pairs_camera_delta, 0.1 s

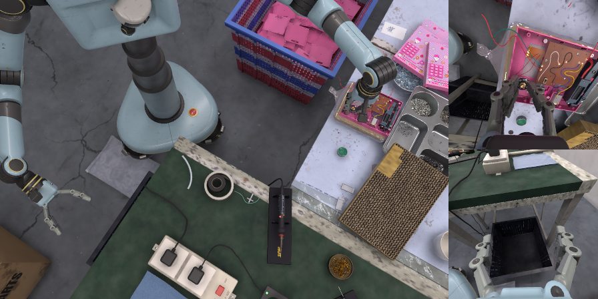R -468 211 1107, 69 66 30, -63 75 -20, 104. L 424 -134 1149, 5 31 95, 95 27 -14, 19. Camera 1848, -1 -30 -95

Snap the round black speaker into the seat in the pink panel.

R: position x=+1 y=+0 z=+0 rotation rx=+0.0 ry=-0.1 rz=+0.0 | L: position x=+0 y=+0 z=+1 rotation rx=+0.0 ry=-0.5 rz=+0.2 grip=-10
